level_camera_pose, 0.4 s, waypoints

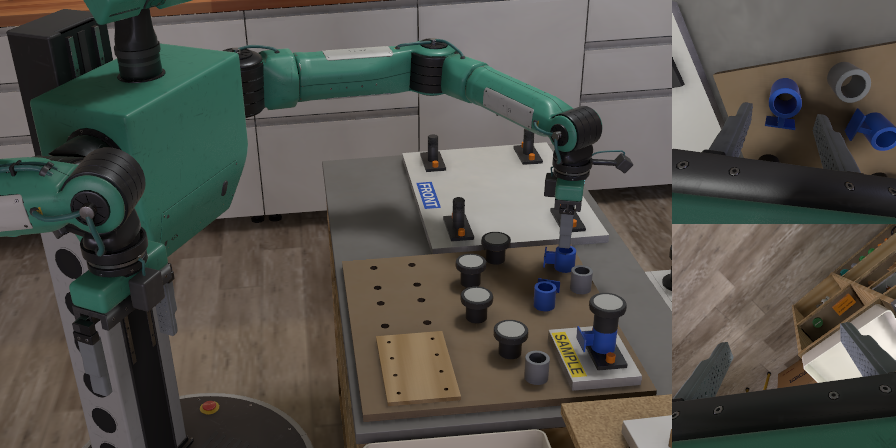R -261 611 829, 0 100 0, 46 0 89, 110. L 389 849 1472, -1 100 0, -28 0 -96, 63. Base. Camera 942, -3 48 88, 100 5 0
R435653457500600500546500589110 L597712618499600500472500404063 B500500500

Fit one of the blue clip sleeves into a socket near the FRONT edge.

L597724618500600500474500404062
